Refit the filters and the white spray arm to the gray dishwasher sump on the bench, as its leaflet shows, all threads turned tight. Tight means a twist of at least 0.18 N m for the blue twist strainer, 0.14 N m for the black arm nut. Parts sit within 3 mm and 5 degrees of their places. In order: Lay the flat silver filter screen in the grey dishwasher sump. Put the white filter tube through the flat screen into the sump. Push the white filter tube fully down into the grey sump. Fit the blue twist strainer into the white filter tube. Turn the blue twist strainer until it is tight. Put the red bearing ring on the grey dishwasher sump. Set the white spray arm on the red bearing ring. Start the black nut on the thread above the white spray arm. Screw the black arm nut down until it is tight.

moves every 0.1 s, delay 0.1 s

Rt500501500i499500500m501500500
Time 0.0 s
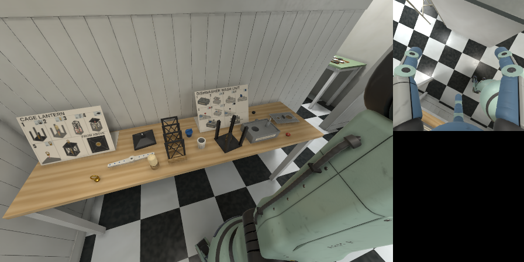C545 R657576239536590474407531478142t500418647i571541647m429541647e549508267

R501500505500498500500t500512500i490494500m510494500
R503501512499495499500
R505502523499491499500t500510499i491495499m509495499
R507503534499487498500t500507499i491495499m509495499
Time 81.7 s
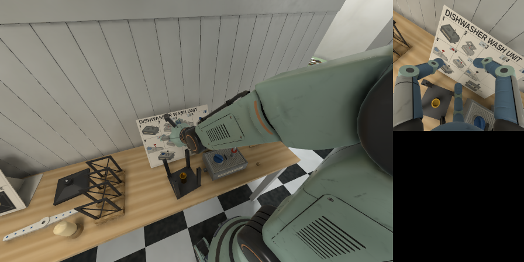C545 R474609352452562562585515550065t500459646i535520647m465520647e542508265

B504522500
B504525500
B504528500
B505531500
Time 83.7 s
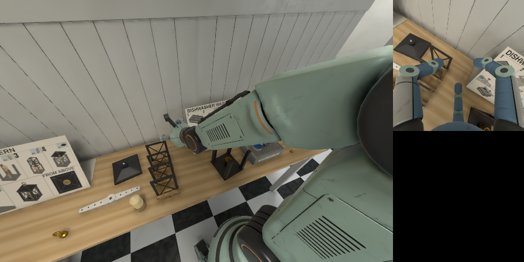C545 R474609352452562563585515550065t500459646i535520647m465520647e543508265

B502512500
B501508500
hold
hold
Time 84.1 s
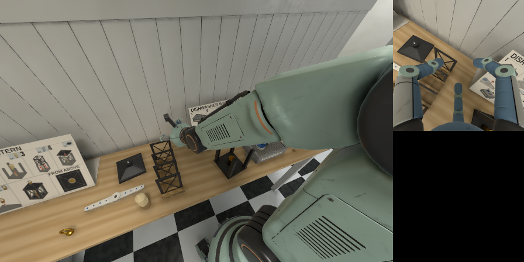C545 R475609352452562563585515550065t500459646i535520647m465520647e542508264

hold
R500500500
hold
hold
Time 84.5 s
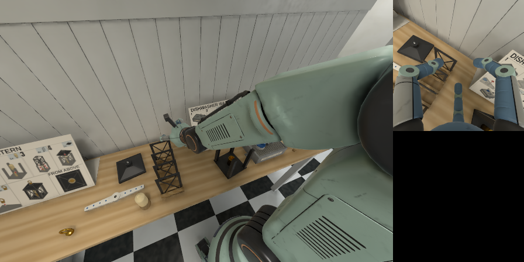C545 R474609352452562562585515550065t500459646i535520647m465520647e542508264

hold
R494502497501497499500
R487504493503494498500
R477508488505490497500
R469511484506485496500
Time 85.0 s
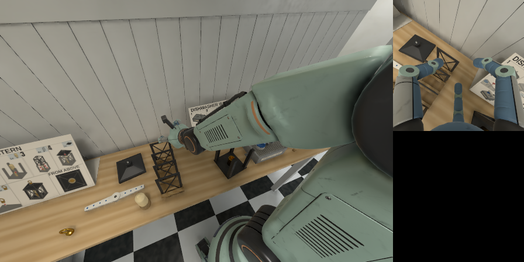C545 R472609351451562562584514553065t500459646i535520647m465520647e541508265

R459514479508481495500
R452517475510478494500
R449520473511477493500
R447522472510477493500
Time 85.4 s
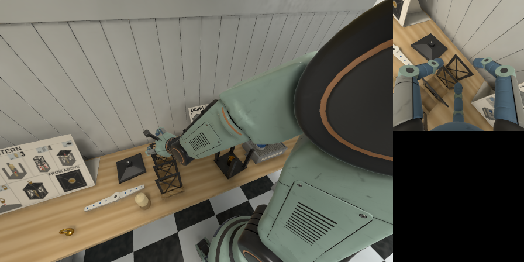C545 R458615343442559556570502572065t500459646i535520647m465520647e533510273

R447523472509478493500
R447525472509478492500
R449525474505478486500
R450526475501478480500
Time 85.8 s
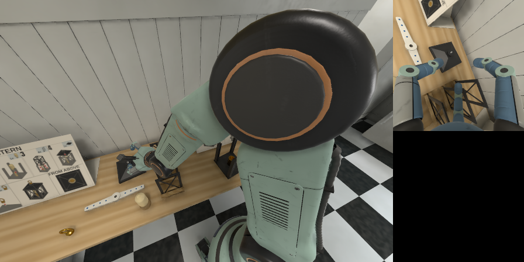C545 R432625330431559542538480590065t500459646i535520647m465520647e517515281

R456523479498479475500
R461521482496480473500
R466518484495483472500
R469517484495484472500
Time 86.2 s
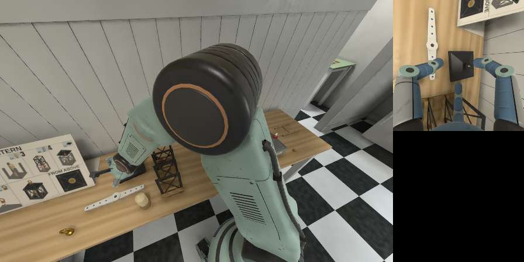C545 R414637321446582521500476597065t500459646i535520647m465520647e503522285

R470521485494484472500
R472526487494485473500
R476532489495488477500
R482535492497491482500
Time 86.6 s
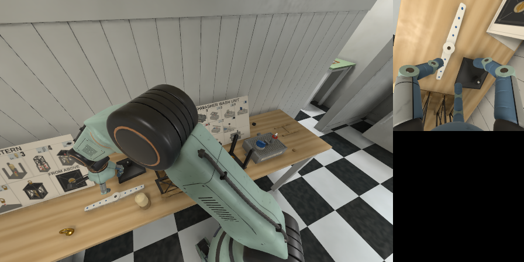C545 R401646314481598505470490595065t500459646i535520647m465520647e483538288

R489532495498495489500
R495527497499497495500
R498520499
R499513500
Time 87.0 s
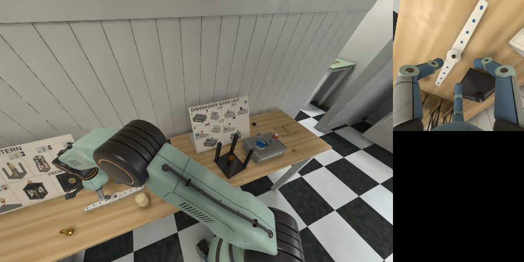C545 R397660311500600500460500591065t500459646i535520647m465520647e470555289

R500507500
hold
hold
hold
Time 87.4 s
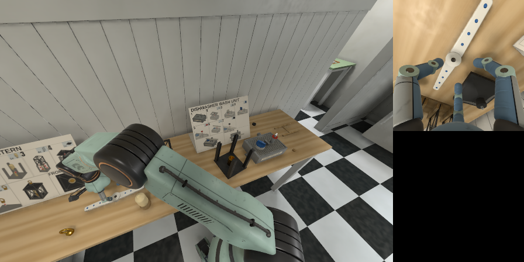C545 R396664311500600500459500591065t500459646i535520647m465520647e468557289

R501507499
R503514498500501500500
R503519497
R503521497
R502521498
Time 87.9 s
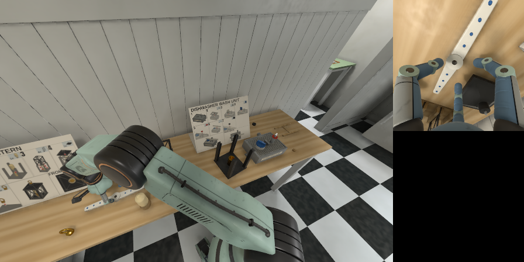C545 R397669310500600500460500592065t500459646i535520647m465520647e467559289

R500518500
R500513501
R500508500
R500504500
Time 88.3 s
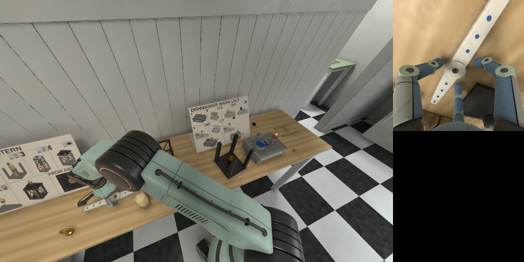C545 R398677310500600500460500592065t500459646i535520647m465520647e466563290

hold
hold
hold
Rt500511500i490494500m510494500
hold
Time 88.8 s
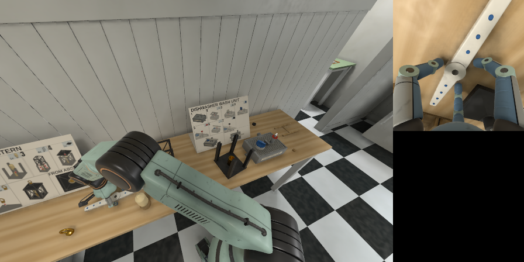C545 R398678310500600500460500592065t500459646i535520647m465520647e465563290

Rt500511500i491495500m510495500
Rt500502499i496498498m504498498
Rt500508496i490493495m510493495
Rt500514494i483488491m517488491
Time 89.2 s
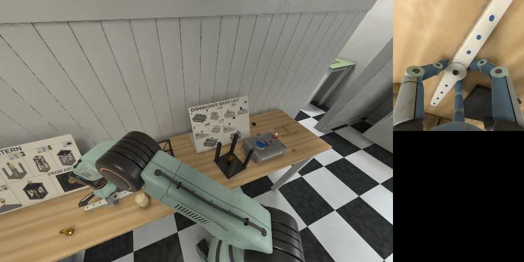C545 R398678310500600500460500592049t500467647i527517647m473517647e465563290

Rt500515494i486489493m514489493
Rt500519494i488489495m512488495
Ri493490497m508488496
Rt500518494i494489497m507487496
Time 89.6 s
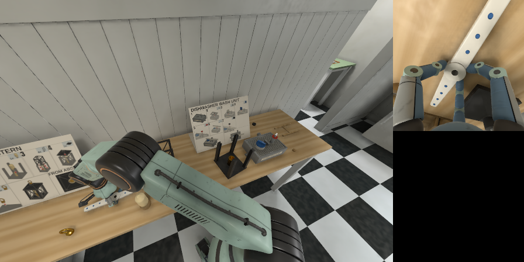C545 R398678310500600500460500592039t500467646i519514643m480515644e465563290

hold
R500495500i494487496m507486495
R500486500m506485495
R501472500
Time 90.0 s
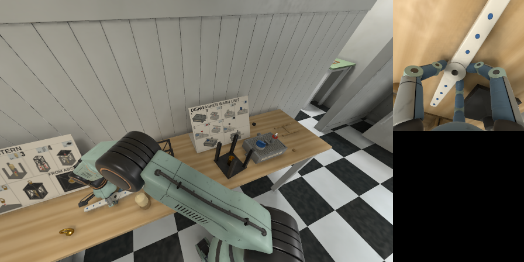C545 R398677310500600500460500592039t500467646i519514644m480515644e465563290

R503458501500501500500i495487496m505485496
R507448502500502500500
R513440504500504500500i497487497
R520438506499506499500
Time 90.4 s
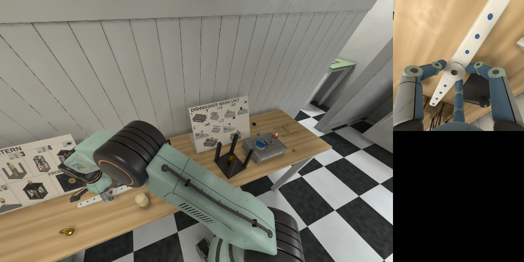C545 R399661310499600500461499592039t500466646i519513644m479513645e471552288

R528440509499508499500i498487497m504485496
R536443512499510500500
R542449514499513500500
R548456517499515499500
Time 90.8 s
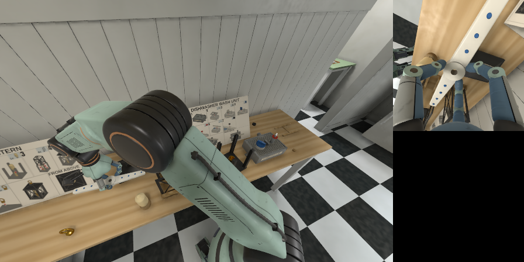C545 R408638313499600500470500595039t500465646i520512645m479513645e486535287

R554462519500517499500t500520493i499487497m503486496
R557467519500519499500
R559470520499521499500
R560473521499523499500
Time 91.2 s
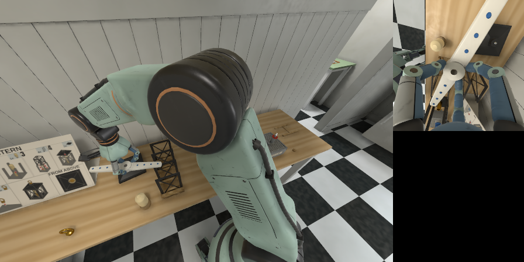C545 R433618321499600500496500600039t500465646i520512645m479513645e505521285

R561476521500524499500
R561478521500524498500
R562480521500526498500
R563483522500528498500
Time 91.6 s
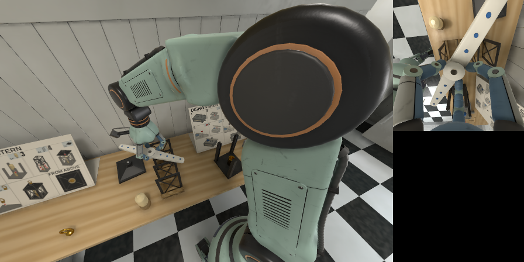C545 R455608329499600499526501596039t500465646i520512645m479513645e524513280

R563486522500529499500
R564489522500530499500
R564491522500531498500
R565493523500532498500
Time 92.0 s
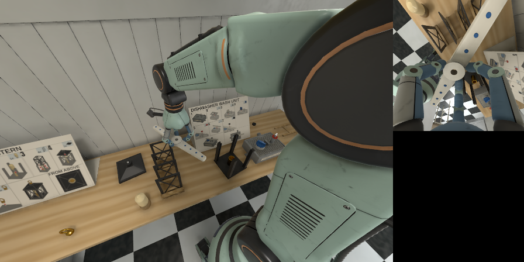C545 R486600339499600499567501574039t500465646i520512645m479513645e535510273

R565496523500533498500
R565498523500533498500
R566501523500533499500
R566504523501533499500
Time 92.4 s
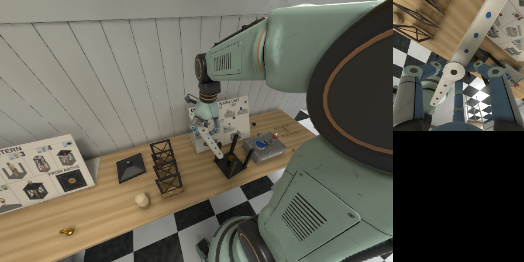C545 R514598349500600499594501534039t500465646i520512645m479513645e538509270

R566506523501533498500
R565508523501532499500
R565512523501531499500
R565515523501530499500
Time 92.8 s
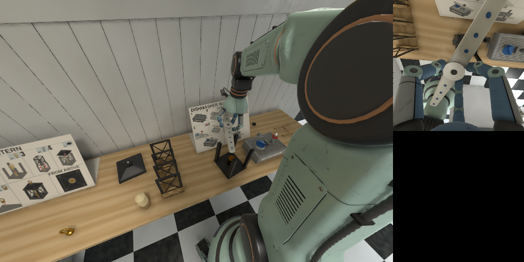C545 R541600358499600499599501486039t500465646i520512645m479513645e539510276

R565517522501529499500
R565520522501527499500
R563522522501525499500
R562525522501524499500t500521492i499488497
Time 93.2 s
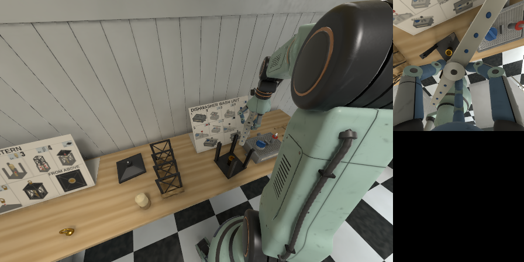C545 R569607367499600500585501447039t500465646i520512645m479513645e545513289

R562527521502523499500
R562527521502522499500
R562527521501522500500
R561528521501520500500
